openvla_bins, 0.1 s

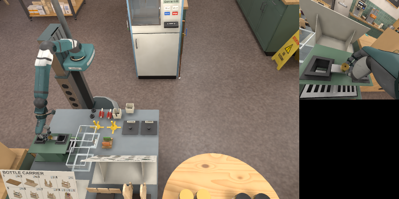R -668 246 1313, 29 70 65, -45 70 -56, 3, tips 8 38 121, 22 65 126, 5 47 118. Base. Camera 2067, -5 -64 -76

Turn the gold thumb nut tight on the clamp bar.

128 128 128 128 128 128 0 125 119 132 129 136 130 128 129 128 128 128 128
